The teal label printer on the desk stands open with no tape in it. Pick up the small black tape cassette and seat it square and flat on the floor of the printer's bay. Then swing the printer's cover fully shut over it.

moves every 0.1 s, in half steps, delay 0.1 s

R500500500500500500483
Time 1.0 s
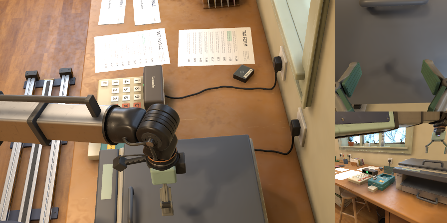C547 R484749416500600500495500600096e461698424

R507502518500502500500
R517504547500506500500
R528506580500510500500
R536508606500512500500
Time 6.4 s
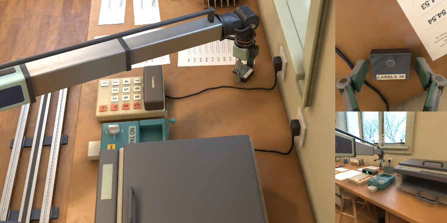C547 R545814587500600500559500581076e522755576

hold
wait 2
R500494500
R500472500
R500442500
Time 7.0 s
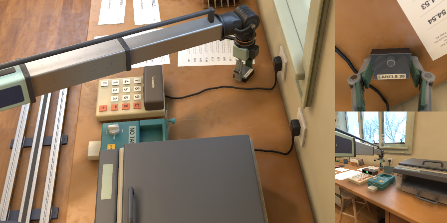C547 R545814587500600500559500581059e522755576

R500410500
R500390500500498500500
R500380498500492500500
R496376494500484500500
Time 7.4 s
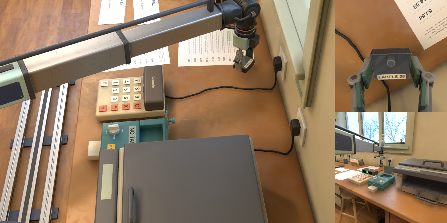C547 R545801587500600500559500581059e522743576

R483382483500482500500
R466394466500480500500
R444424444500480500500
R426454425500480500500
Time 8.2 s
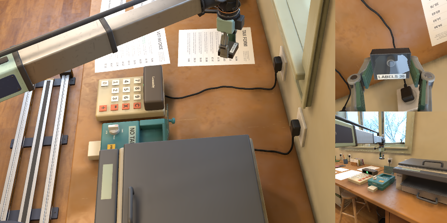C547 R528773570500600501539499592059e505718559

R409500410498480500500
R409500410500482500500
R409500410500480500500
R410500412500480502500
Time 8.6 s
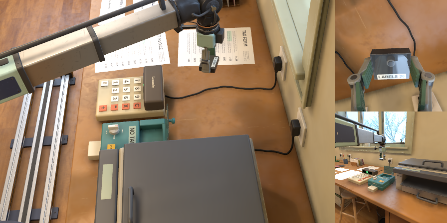C547 R511773553500600500527500596059e488718544

R411500410500480502500
R411500410500482502500
R411500410498482500500
R411500410498482500500
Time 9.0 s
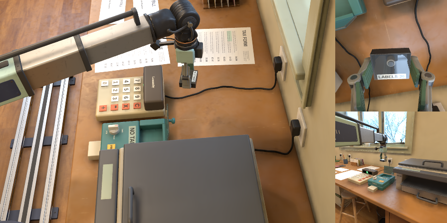C547 R495773537500600501515499599059e471718529

R409500410498480500500
R409502410500480500500
R412506412500482500500
R418518418500486500500
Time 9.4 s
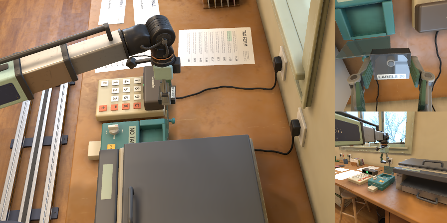C547 R478773521500600500503500600059e454719514

R435550436498490500500
R457578457
R478586479
R493572492
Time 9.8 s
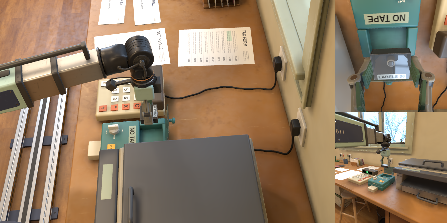C547 R466781508500600500495500600059e441726503

R500544498
hold
hold
hold
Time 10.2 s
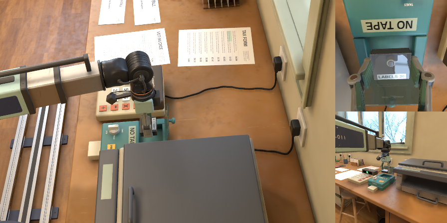C547 R465791507500600500495500600059e441734502

R502520500
R506540498
R506556498500502500500
R504556500
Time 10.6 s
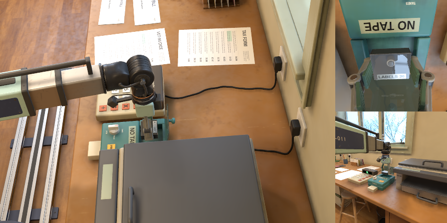C547 R466795507500600500496500600059e441736502

R500550500
R500542500
R500532500
R500522500
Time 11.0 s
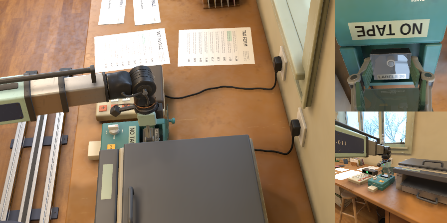C547 R466804507500600500496500600059e441744502

hold
R500504500
hold
R500504500500500500500
hold
R500500500
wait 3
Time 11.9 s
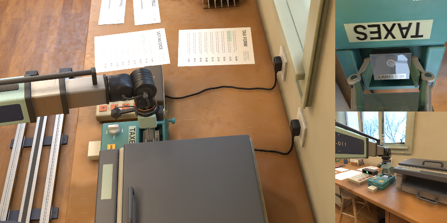C547 R466806507500600500496500600059e442746502

R500500500500500500510
R500500500500500500507
hold
hold
hold
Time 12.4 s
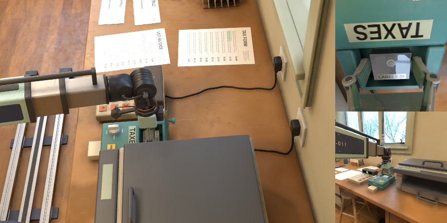C547 R466806507500600500496500600069e442746502

R500486500
R500466500
R500434500
R500410500
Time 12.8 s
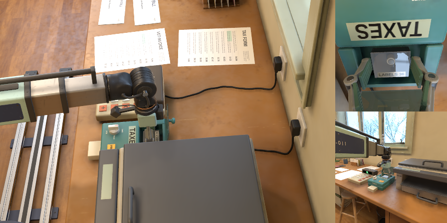C547 R466803507500600500496500600066e442744502

R504392500
R510386501
R538400501
R572428503500498502500
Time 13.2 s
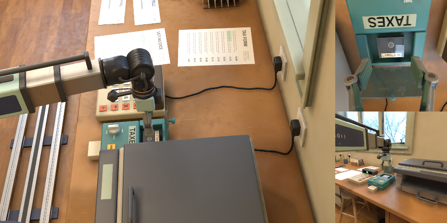C547 R467785507500600500496500600066e442729502

R596472503
R603510505
R577540505
R544554503
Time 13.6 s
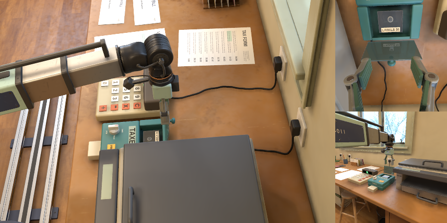C547 R481778508499600500496500600066e457723503

R516544501500500498500
R504524500
hold
hold
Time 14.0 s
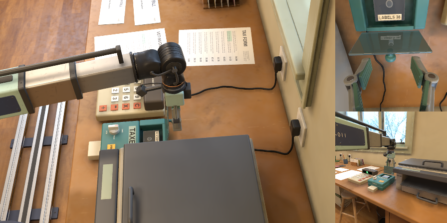C547 R487785508500600500495500600066e463729503

hold
R480502499
R458506497
R440508496
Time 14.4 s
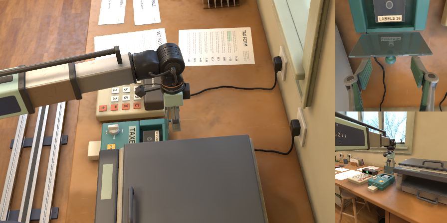C547 R485786508500600500495500600066e462729503

R434510497
R436518499
R440528498
R448538498
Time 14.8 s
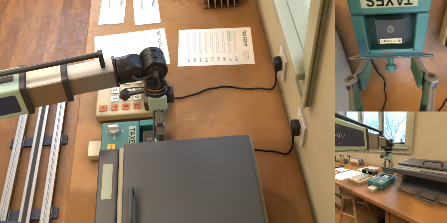C547 R474788507500600500496500600066e450731502

R458544499
R470544498
R482540499
R492530499
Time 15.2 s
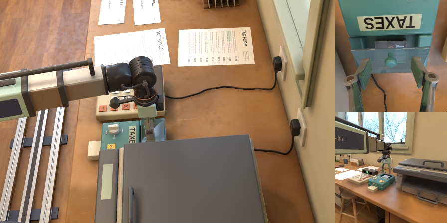C547 R466796507500600500496500600066e442737502

R496522500
R498512500
R500506500
hold
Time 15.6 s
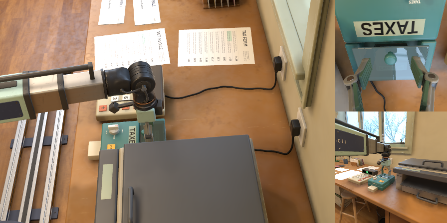C547 R466799507500600500496500600066e441741502

R500502500
hold
R500502500
R500502500
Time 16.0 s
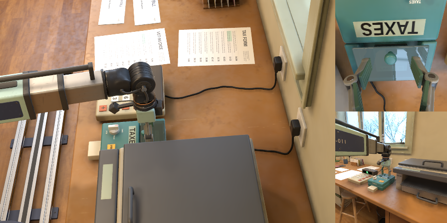C547 R466800507500600500496500600066e441741502

hold
R500502500
R500502500
hold
hold
R500504500
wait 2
R500480500500500500530
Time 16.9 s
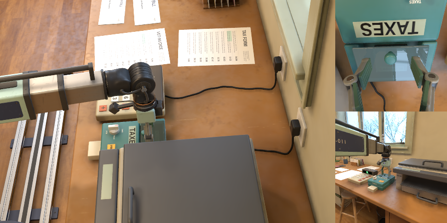C547 R466800507500600500496500600066e441742502

R498454500
R492426499
R482410499
R474406498
